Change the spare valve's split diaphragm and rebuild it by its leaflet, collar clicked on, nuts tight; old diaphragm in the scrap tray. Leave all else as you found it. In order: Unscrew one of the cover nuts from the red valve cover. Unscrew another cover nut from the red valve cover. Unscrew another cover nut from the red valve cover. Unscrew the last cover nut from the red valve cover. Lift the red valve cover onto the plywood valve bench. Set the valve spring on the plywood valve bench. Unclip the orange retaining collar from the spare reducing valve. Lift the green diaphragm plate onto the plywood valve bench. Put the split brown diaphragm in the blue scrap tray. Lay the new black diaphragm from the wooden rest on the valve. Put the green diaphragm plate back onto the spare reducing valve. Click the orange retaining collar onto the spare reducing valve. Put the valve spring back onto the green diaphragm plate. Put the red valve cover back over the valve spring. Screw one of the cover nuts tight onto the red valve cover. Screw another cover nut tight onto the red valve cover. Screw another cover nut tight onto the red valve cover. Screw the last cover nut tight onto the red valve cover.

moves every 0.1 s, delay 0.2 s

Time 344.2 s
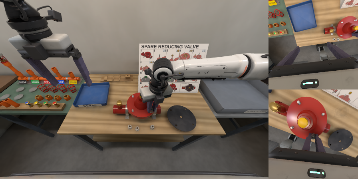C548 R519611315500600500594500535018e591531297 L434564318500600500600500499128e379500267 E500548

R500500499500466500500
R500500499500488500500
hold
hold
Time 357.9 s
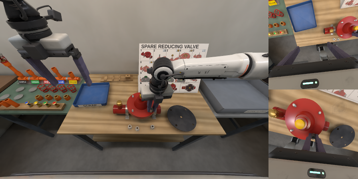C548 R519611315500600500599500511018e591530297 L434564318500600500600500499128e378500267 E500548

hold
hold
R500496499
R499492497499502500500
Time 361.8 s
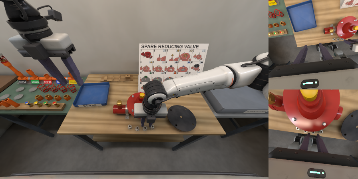C548 R512621299500600500600500500029e585533300 L434564318500600500600500499055e379500268 E500548

R534471502e534482479 L546510502e528489524
R543479503 L552511501e534488526
R548487504 L552512501e537491526
R550491504 L551512502e538494524
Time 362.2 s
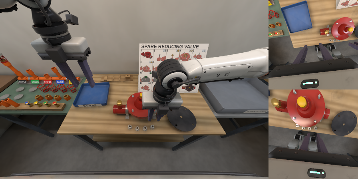C548 R522602299500600500600500500029e596524294 L448567319499600500600501499055e387497275 E500548

R551492504 L551513503e541497523
R550493504 L551514504e542500522
R548493504 L549515505e542503520
R540494503 L547517507e542506519
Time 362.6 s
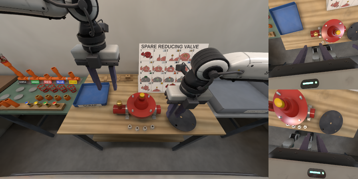C548 R543597301499600500600501500029e615524278 L470572319499600500600501499055e404494286 E500548

R528496502 L546520509e542510517
R516498502 L543522511e542513515
L540523513
L533520512
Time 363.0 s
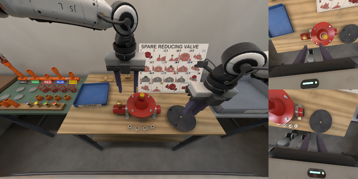C548 R560594302499600500600501500029e625526263 L491580322499600500600501499055e424497295 E500548

L522514508
L511507505
hold
L500501501
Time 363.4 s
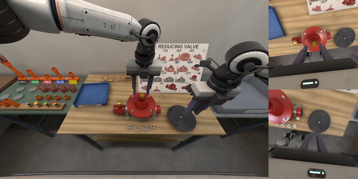C548 R561594302500600500600500500029e625526262 L505588327499600499600501499055e438503299 E500548

hold
hold
L500505500
L500512500
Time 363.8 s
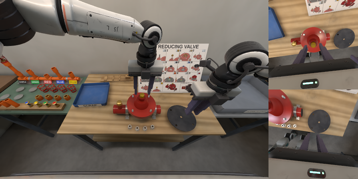C548 R561594302500600500600500500029e625526263 L507589327500600500600500499055e439504299 E500548

L500522500
L500527501
L500524501500499500500
L500516500
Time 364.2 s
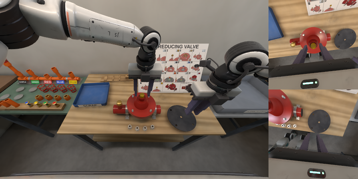C548 R561594302500600500600500500029e625526263 L507594327500600500600500499055e439506300 E500548

L500508500
hold
hold
hold
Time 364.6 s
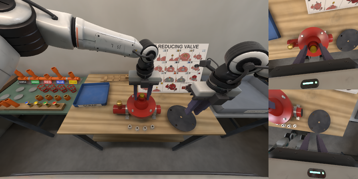C548 R561594302500600500600500500029e625526263 L507602328500600500600500500055e440510302 E500548

R500500500500500500527 L500500500500500500460
L500500500500500500460
L500500500500500500460
L500500500500500500460
L499500500500500500490
L499500500500500500490
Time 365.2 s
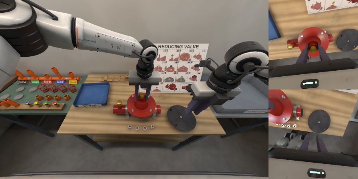C548 R561594302500600500600500500037e625526263 L507602328500600500600500500037e440510302 E500548

L499499500500500500490
L499497500
L499493500
L499487500e500491497
L500478500
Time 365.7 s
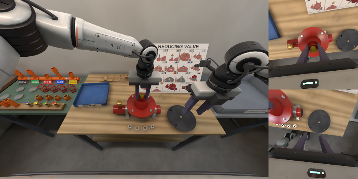C548 R561594302500600500600500500056e625526263 L506602327500600500600500500038e440510302 E500548

L501469500
L501458501
L499458502
L496464507
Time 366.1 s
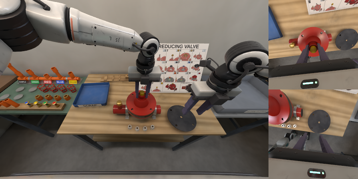C548 R561594302500600500600500500056e625526262 L506596327500600500600500500038e440507300 E500548

L491473512
L485480520
L480488526
L476495531e492506503
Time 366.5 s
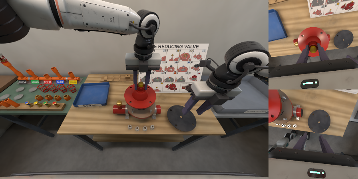C548 R561594302500600500600500500056e625526262 L504584330500600500600500500038e437503299 E500548

R499499500 L474499534e494508504
R493499502 L474499534e495509504
R485498506 L473499534e497511505
R474496511 L474500533e500512505
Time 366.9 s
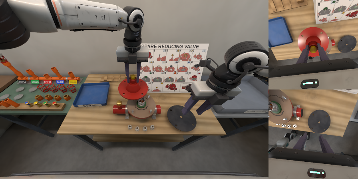C548 R561594302500600500600500500056e625526262 L493583345500600499600500500038e434506300 E500548

R463495515 L474502533e503512505
R455495518 L477505529e505513505
R452494520 L481510525e506516505
R452495520 L487517517e506518506
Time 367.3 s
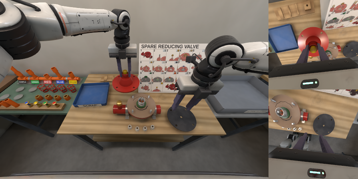C548 R551593307500600499600500500056e618523274 L483586358500600499600500499038e433512302 E500548

R453497520 L491524511e504518505
R455499519 L496528505e503517504
R456502519 L498530502e502516503
R459504518 L500531499e503514503
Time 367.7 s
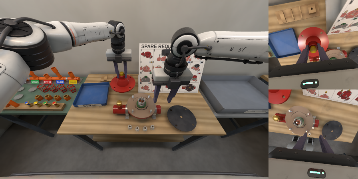C548 R527591317501600499600499500056e600520290 L476598367500600500600500500038e435520304 E500548

R464506516 L500533499
R472506513 L501530498
R482505509 L501525499
R490502504 L500517499
